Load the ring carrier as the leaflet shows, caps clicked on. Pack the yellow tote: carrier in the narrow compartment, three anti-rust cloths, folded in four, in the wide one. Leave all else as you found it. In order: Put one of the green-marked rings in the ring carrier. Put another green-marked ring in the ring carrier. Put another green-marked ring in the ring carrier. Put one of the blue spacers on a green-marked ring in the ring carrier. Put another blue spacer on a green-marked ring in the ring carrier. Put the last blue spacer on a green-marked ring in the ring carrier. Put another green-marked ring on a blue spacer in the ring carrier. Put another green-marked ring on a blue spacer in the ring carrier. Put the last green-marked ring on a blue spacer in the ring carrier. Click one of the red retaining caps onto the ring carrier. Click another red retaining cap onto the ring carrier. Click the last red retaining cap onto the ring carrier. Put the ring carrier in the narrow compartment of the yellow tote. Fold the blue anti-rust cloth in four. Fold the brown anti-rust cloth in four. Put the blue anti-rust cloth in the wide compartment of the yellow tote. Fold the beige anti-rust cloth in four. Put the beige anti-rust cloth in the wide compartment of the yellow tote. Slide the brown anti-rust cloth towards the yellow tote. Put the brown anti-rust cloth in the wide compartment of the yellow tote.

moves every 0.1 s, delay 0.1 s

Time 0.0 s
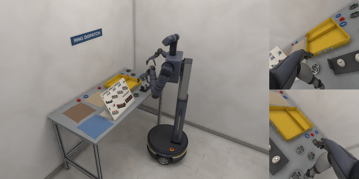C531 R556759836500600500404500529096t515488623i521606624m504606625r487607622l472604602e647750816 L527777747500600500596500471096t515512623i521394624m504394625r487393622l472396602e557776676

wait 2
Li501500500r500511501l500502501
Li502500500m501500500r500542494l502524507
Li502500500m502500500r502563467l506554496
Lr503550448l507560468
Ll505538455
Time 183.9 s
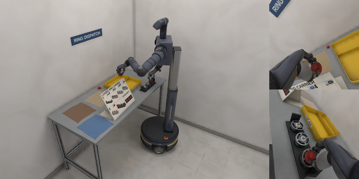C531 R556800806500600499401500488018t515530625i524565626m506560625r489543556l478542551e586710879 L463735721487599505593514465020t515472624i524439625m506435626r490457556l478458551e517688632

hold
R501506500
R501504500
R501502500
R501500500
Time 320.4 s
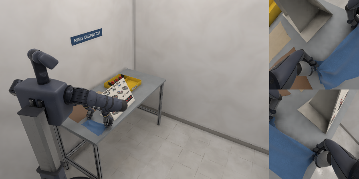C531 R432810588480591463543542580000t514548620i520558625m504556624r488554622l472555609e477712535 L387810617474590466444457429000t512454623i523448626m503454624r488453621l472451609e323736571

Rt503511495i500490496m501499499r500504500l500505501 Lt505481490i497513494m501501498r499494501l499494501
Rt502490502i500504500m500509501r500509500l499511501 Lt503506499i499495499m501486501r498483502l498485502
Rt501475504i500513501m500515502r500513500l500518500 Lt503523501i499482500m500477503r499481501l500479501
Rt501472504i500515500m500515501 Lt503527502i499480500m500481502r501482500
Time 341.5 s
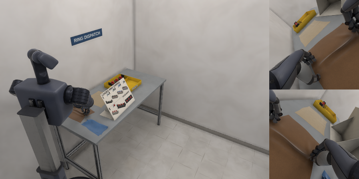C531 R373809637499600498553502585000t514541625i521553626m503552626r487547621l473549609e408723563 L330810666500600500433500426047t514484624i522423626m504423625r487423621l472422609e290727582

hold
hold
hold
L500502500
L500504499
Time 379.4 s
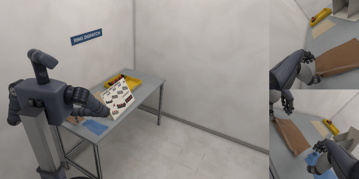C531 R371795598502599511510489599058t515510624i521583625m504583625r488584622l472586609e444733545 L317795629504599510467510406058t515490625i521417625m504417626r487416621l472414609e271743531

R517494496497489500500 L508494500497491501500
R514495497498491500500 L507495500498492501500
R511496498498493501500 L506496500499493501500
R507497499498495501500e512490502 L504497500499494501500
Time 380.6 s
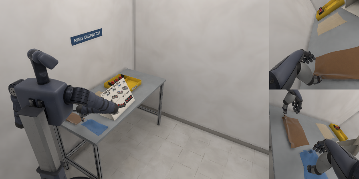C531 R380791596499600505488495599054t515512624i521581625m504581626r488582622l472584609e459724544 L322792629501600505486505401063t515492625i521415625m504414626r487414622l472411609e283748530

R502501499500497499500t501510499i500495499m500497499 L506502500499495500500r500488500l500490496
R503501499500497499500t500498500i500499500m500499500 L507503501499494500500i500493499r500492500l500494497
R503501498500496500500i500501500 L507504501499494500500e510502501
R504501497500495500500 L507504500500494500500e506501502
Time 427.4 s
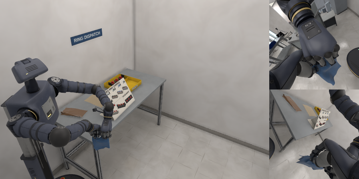C531 R430754497514599498514500599000t515539625i521551625m507550626r488548622l472549609e414664406 L448754496497600501513500599000t516461625i522447626m504450625r487453621l473451609e422710590

B500500429
L500499499 B500500425
R499499500 B500500423
B500500425
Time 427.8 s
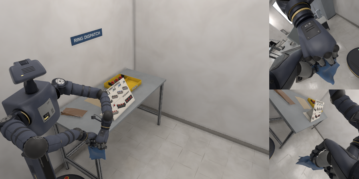C531 R427754476513599495534500594000t515539625i521551625m507550626r488548622l472549609e392664390 L443754471497600501533500594000t516461625i521447626m504450625r487453621l473451609e438710568

B500500428
B500500434
B500500442
L500500502 B500500453
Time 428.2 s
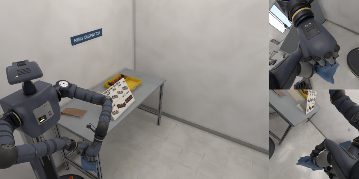C531 R418754455512599493553500585000t515539625i521551625m507550626r488548622l472549609e367664379 L434754447497600502553500585000t516461625i521447626m504450625r487453621l473451609e449710544

B500500464
L501500502 B500500477
R501500502 B500500490
L502500502 B507500498
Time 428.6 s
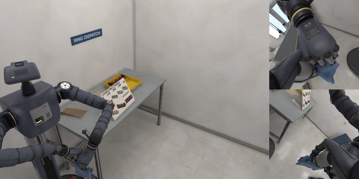C531 R412754446511599491562500578000t515539625i521551625m507550626r488548622l472549609e352664376 L427754436498600502562499578000t517461625i521447626m504450625r487453621l473451609e453710530

B520500501
B534500501
B545500501
L505503495 B553500500
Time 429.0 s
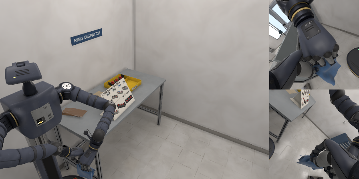C531 R417753443511599491563500578000t515539625i521551625m507550626r488548622l472549609e358664372 L432753432498600502563500578000t517461625i521447626m504450625r487453621l473451609e460710526

B556500500
B554500500
B546500500
B535500500
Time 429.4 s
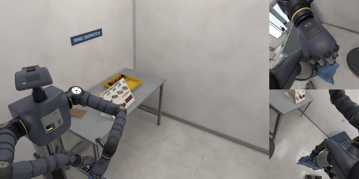C531 R438754428510599492563500578000t515539625i521551625m507550626r488548622l472549609e377664358 L453754418497600503562500578000t517461625i521447626m504450625r487453621l473451609e479710512

B521500500
B509500501
B504500505
B506500511
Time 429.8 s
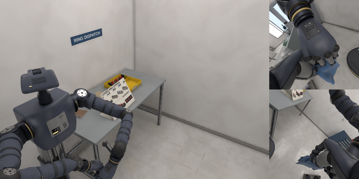C531 R447754422510599492563500578000t515539625i521551625m507550626r488548622l472549609e386664353 L462754412497600503562500578000t517461625i521447626m504450625r487453621l473451609e487710506

B510500519
B515500526
R504502499 L505502499 B519501532
B523501539
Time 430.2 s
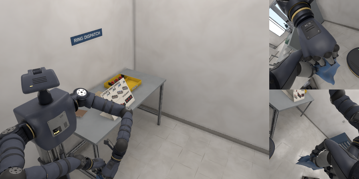C531 R452753425511599492559500581000t515539625i521551625m507550626r488548622l472549609e396664352 L467754415498600502558500581000t517461625i521447626m504450625r487453621l473451609e489710510

B527501544
B531501549
R501500501 B534502556
B537502562
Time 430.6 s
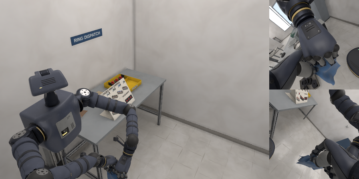C531 R468753431512599493548500588000t515539625i521551625m507550626r488548622l472549609e422664351 L484754423497600502548500588000t516461625i521447626m504450625r487453621l473451609e494710520

L503501501 B539502565
B542503568
B545503573
B547503576
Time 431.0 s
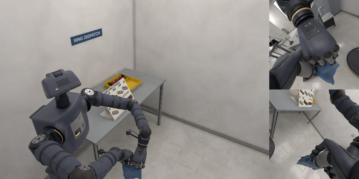C531 R491754444513599496530500595000t515539625i521551625m507550626r488548622l472549609e461664357 L508754439497600501529500596000t516460625i522447626m504450625r487453621l473451609e498710537

B548504579
B549504582
L500500502 B551504582
R499500502 B552504583
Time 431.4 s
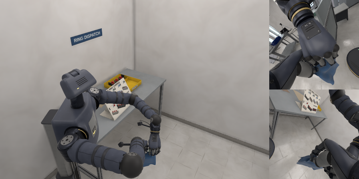C531 R514754465514599499506500600000t515539624i521551625m507550626r488548622l472549609e505664373 L532754465497600501506500600000t516460625i522447626m504450625r487453621l473451609e499710557

B552504585
B551505585
B551505584
B551505582
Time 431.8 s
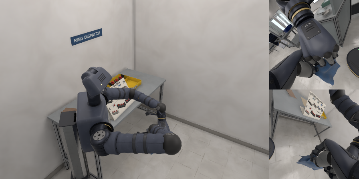C531 R533754494513599503481500598000t515539624i521551625m507550626r488548622l472549609e547665403 L550754498497600500480500598000t516460624i522447626m504449625r487453621l473451609e494710579

L499499501 B550504579
B549504578
B547504576
B545504574
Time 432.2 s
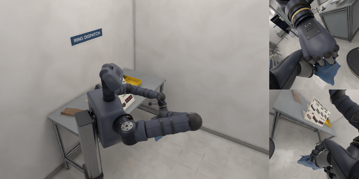C531 R543754525512599506457500590000t515539624i521551625m507550626r488548622l472549609e580665440 L559754533497600499457500590000t516460624i522447626m504449625r487453621l473451609e485710598

B543504569
B540503564
B537503559
B534503556
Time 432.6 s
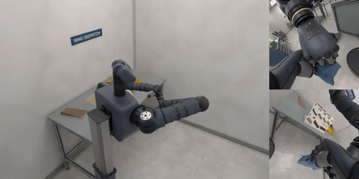C531 R546754554511599508439500579000t515539624i521551625m507550626r488548622l472549609e600665479 L559754565497600498439500579000t516460624i522447626m504449625r487453621l473451609e473710612

R499499498 B532502550
B528502543
L500499499 B524502537
R500500498 B520502531
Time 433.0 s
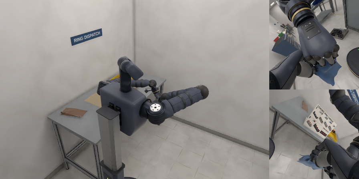C531 R544754575509599510427500568000t515539624i521551625m507550626r488548622l472549609e609665509 L555754588497600498427500568000t516460624i522447626m504449625r487453621l473451609e463710621

L500499498 B516501524
B512501518
B508501513
R500499498 B504501507
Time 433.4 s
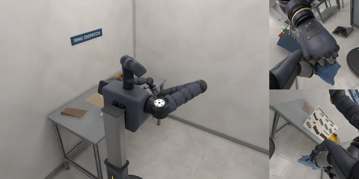C531 R542754585509599511422500562000t515539624i521551625m507550626r488548622l472549609e612665525 L552754600498600497421500562000t516460624i522447626m504449625r487453621l473451609e457710625

B505501503
L500499498 B513501502
B526501501
B538501496
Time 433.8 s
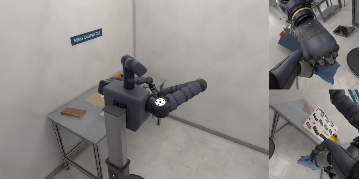C531 R541753588509599511420500560000t515539624i521551625m507550626r488548622l472549609e614664531 L551753602498600498420500560000t516460624i522447626m504449625r487453621l473451609e457710627

B548500491
B555500490
B559499491
B559499492
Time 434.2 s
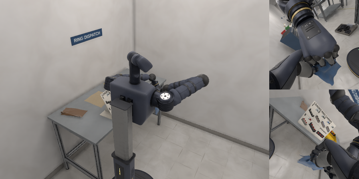C531 R552754606508599511420500560000t515539624i521551625m507550626r488548622l472549609e624665548 L561754621498600497420500560000t516460624i522447626m504449625r487453621l473451609e466710643

L499499499 B556499492
B549499494
B540499494
B529499495
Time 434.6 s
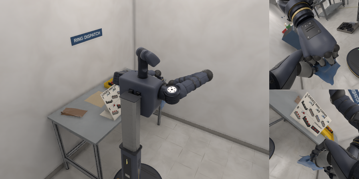C531 R565754626508599511420500561000t515539624i521551625m507550626r488548622l472549609e637664567 L575754640498600497420500560000t516460624i522447626m504449625r487453621l473451609e480710664

B516499496
B506499501
B506499512
B511499525
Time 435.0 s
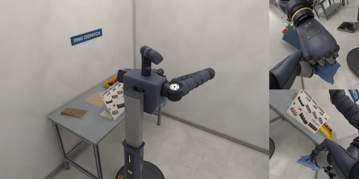C531 R571754632508599510421500561000t515539624i521551625m507550626r488548622l472549609e642664573 L581754647497600497421500561000t516460624i522447626m504449625r487453621l473451609e486710671

B518499537
L501503507 B524500547
R501502505 L501502506 B529500557
R499501502 B533501564
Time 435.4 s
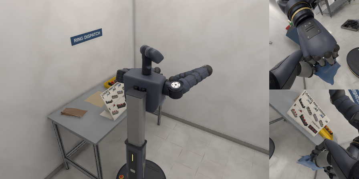C531 R566753642507599512415500553000t515539624i521551625m507550626r488548622l472549609e642665591 L574754658498600498415499553000t516460624i522447626m504449625r487453621l473451609e478710674

L498499499 B536501571
B538502576
L498500501 B540502579
B541502579
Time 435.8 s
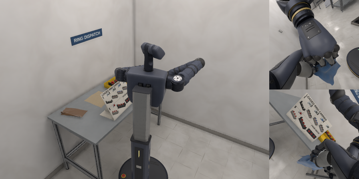C531 R552754664505599513406500535000t515539624i521551625m507550626r488548622l472549609e638665630 L558754681498600497406500535000t516460624i522447626m504449625r487453621l473451609e460710677

B540502578
B538502576
B535502571
B532502563
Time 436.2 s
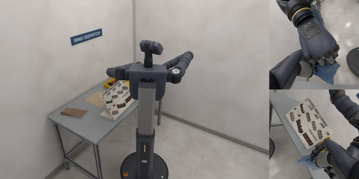C531 R533754686502599513401500513000t515539624i521551625m507550626r488548622l472549609e624665671 L534754703499600496401500512000t515460624i522447626m504449625r487453621l473451609e440710676

B528501555
L501499499 B523501544
B517500533
R502499498 B510500521
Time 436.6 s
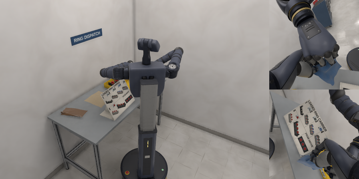C531 R516754697500599514400500496000t515539624i521551625m507550626r488548622l472549609e608665698 L514754715500600496400500496000t515460624i522447626m504449625r487453621l473451609e426710672

L502498498
R502499497
L502499498
hold
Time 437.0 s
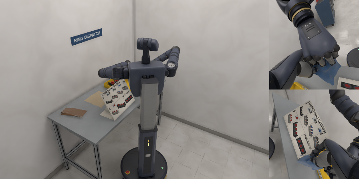C531 R512754699499599514400500492000t515539624i521551625m507550626r488548622l472549609e604664703 L509754716500600497400500492000t515460624i522447626m504449625r487453621l473451609e423710671

hold
hold
hold
hold
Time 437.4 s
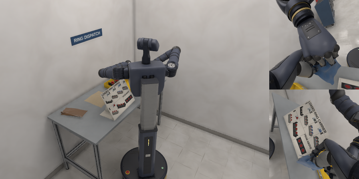C531 R512754699499599514400500492000t515539624i521551625m507550626r488548622l472549609e604665703 L510754717500600497400500492000t515460624i522447626m504449625r487453621l473451609e423710671

hold
hold
hold
hold
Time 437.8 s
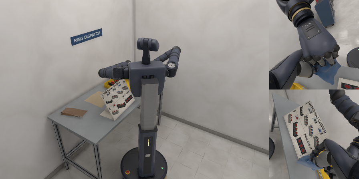C531 R512754699499599514400500493000t515539624i521551625m507550626r488548622l472549609e605665703 L510754716500600497400500492000t515460624i522447626m504449625r487453621l473451609e423710671

hold
hold
B505500500
B515500501
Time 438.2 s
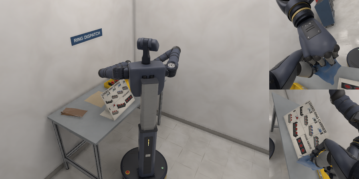C531 R512754699499599514400500493000t515539624i521551625m507550626r488548622l472549609e605665703 L510754716500600497400500492000t515460624i522447626m504449625r487453621l473451609e423710671

B526500503
B536500505
B544500506
B552501506
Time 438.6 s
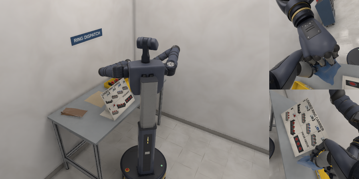C531 R511753708499599514400500492000t515539624i521551625m507550626r488548622l472549609e603665713 L509754725500600497400500492000t515460624i522447626m504449625r487453621l473451609e422710681

B558501507
B562501505
B564500504
B564500504
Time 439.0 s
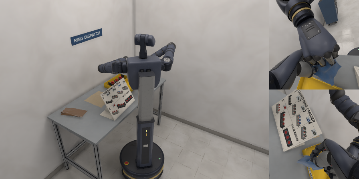C531 R505754732499599514400500490000t515539624i521551625m507550626r488548622l472549609e597665738 L502754749500600497400500490000t515460624i522447626m504449625r487453621l473451609e416710703

B563501505
B560501506
B555500504
B548500502
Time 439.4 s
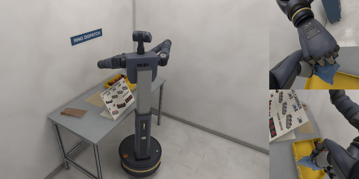C531 R499754759499599513401500489000t515539624i521551625m507550626r488548622l472549609e591665766 L496754777500600496401500488000t515460624i522447626m504449625r487453621l473451609e411710728

B539500503
B530500503
B520500502
B509500501
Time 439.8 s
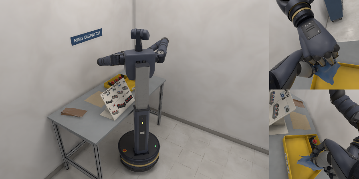C531 R494754777499599513401500488000t515539624i521551625m507550626r488548622l472549609e587665784 L491754794500600496401500488000t515460624i522447626m504449625r487453621l473451609e407710744

hold
hold
hold
hold
